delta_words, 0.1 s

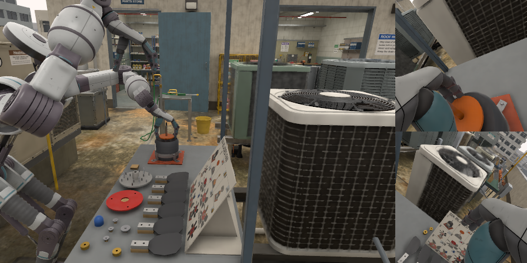R -239 73 1001, 0 100 0, 99 0 10, 119, tips 21 -14 152, 30 130 154, 6 130 155. L -179 491 1425, 0 100 0, -95 0 -33, 82, tips 22 -8 153, 34 -110 155, 8 -110 154. Base. Camera 637, 1 31 95, 100 -2 0

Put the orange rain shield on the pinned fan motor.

R right 0 L right 0 tipaway 0 open 7t500504500i500496500m500496500 B500500500
